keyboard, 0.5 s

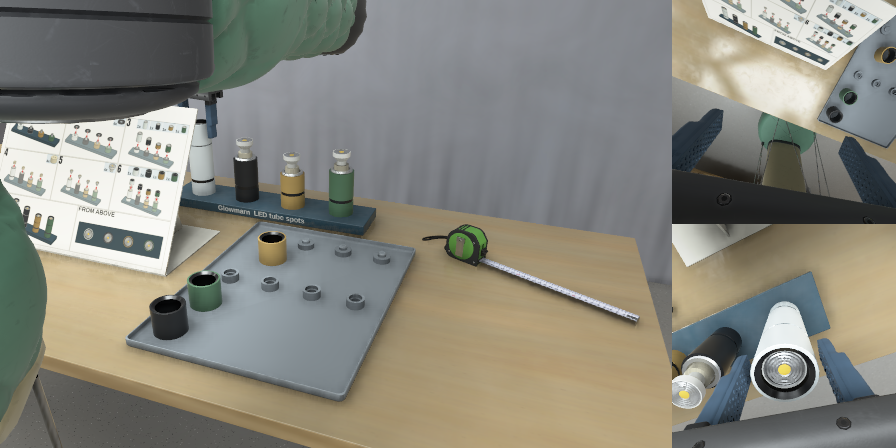R -294 342 1197, 0 100 0, -88 0 48, 62. L -441 29 852, 0 100 0, 99 0 -16, 110. Camera 511, 1 43 90, 100 -1 0

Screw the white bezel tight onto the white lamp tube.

R> q49
